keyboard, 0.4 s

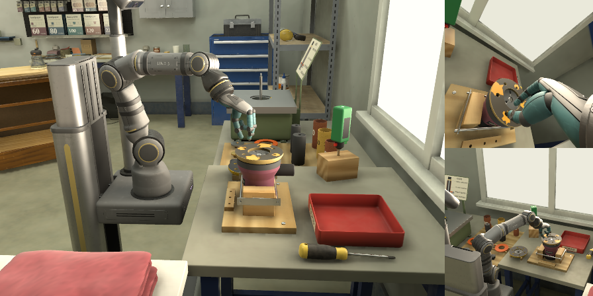R 53 323 980, 8 100 -6, 77 -10 -64, 6, tips 13 26 104, 13 52 105, 6 37 62. Base. Camera 521, -1 34 94, 100 2 0

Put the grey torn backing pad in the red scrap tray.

> z53 thumb 0 -29 1 index 2 30 1 middle -2 33 40
